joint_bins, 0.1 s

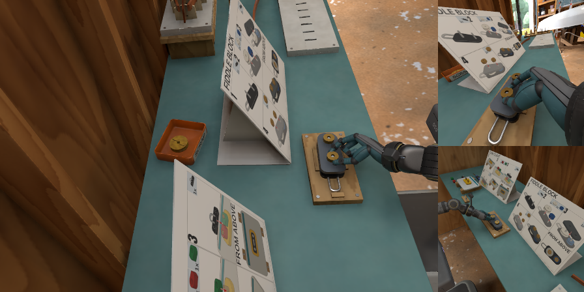R joints -107 98 -91 122 59 41 111, 490 114 59, 83 2 -56, 3 -100 0, 8, tips 11 28 103, 14 59 105, 5 38 52. Torso joints 462. Base. Camera 677 622 724, 10 -65 -76, -99 -2 -12

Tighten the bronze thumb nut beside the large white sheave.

128 128 128 128 128 128 128 0 129 128 129 129 128 128 128 128 128 128 128 128 128
